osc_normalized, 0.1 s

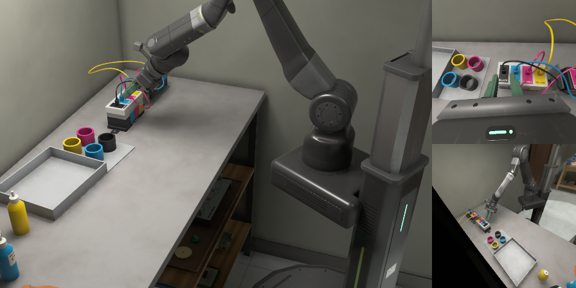R 669 285 978, 57 44 -69, 61 -79 0, 25. Base. Camera -735 1158 1810, 63 -57 -53, -67 -75 1

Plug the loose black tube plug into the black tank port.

[-0.089, -0.068, 0.071, -0.015, 0.020, 0.000, 0.41, 0.000, 0.000, 0.000]
